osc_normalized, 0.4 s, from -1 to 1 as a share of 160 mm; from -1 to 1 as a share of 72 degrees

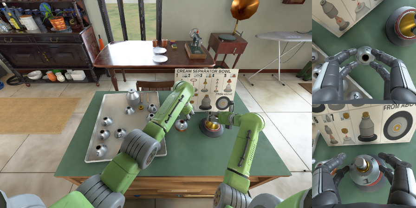R 595 -360 109, 70 13 -70, 4 -99 -14, 77, tips 18 -51 147, 18 42 146, -18 45 146, -18 -47 147. L 606 -170 105, 22 -18 -96, -65 -76 0, 31, tips 18 24 146, 18 -24 146, -18 -22 146, -18 23 146. Base. Camera 115 -3 710, 70 0 -72, 0 -100 0

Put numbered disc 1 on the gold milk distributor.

[0.003, -0.017, -0.212, -0.075, -0.005, 0.001, -0.21, 0.000, 0.000, 0.000, 0.000, 0.000, 0.000, 0.000, 0.000, 0.000, 0.000, 0.000, 0.000, -0.001, -0.002, 0.011, 0.000, 0.000, 0.000, 0.52, 0.000, 0.000, 0.000, 0.000, 0.000, 0.000, 0.000, 0.000, 0.000, 0.000, 0.000, 0.000, 0.000, 0.000, 0.000]
